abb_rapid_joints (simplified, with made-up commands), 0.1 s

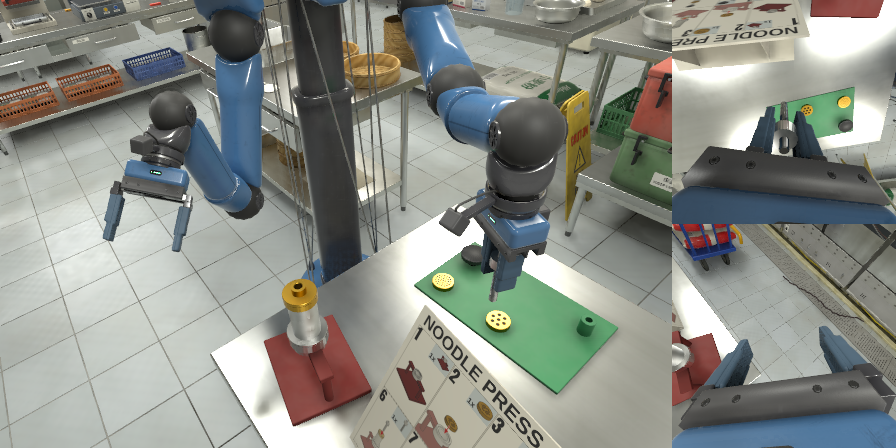R joints 30 18 143 0 -109 153, 482 -448 336, 68 -40 -62, -21 -91 35, 94. L joints -14 74 38 0 -112 102, 727 52 313, 0 1 -100, -100 4 0, 27. Torso joints 654. Base. Camera 1092 -248 780, -76 15 -63, 27 96 -9
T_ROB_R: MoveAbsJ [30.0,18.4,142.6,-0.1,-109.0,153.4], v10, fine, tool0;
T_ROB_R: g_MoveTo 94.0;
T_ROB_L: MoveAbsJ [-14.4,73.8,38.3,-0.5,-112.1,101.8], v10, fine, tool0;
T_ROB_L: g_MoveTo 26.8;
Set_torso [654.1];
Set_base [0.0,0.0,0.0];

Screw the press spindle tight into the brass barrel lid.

T_ROB_R: MoveAbsJ [30.0,18.4,142.6,0.0,-109.1,153.4], v10, fine, tool0;
T_ROB_L: MoveAbsJ [-18.3,78.9,30.8,-0.2,-109.7,112.8], v400, fine, tool0;
T_ROB_L: g_MoveTo 17.5;
Set_base [0.0,0.1,0.0];
